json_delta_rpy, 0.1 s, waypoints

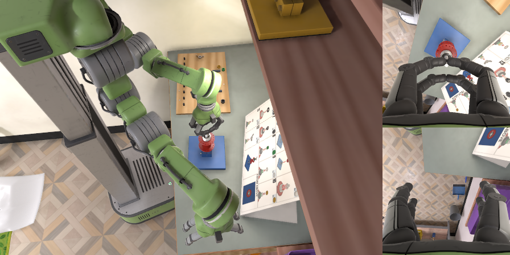R 192 -622 263, 0 0 -100, 98 -18 0, 126, tips 18 -74 147, 18 74 147, -18 74 147, -18 -74 147. L 324 -279 202, 0 0 -100, 99 13 0, 0, tips 19 8 131, 18 -8 131, -18 -6 131, -18 7 130. Base. Camera 110 -768 1062, 16 51 -85, 92 -38 -5

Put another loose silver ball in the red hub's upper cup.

{"right": {"position": {"x": -0.7, "y": -0.2, "z": -0.1}, "rotation": {"roll": -0.2, "pitch": 0.1, "yaw": 0.1}}, "left": {"position": {"x": 0.3, "y": -4.5, "z": -48.0}, "rotation": {"roll": 0.0, "pitch": -0.3, "yaw": -2.6}, "thumb": {"thumb_x": 0.0, "thumb_y": -2.6, "thumb_z": -1.4}, "index": {"index_x": 0.0, "index_y": 3.6, "index_z": -2.8}, "middle": {"middle_x": 0.0, "middle_y": 3.0, "middle_z": -1.4}, "ring": {"ring_x": 0.0, "ring_y": -3.0, "ring_z": -1.4}}, "base": {"forward": -0.5, "left": -0.1, "turn_left": 0.0}}
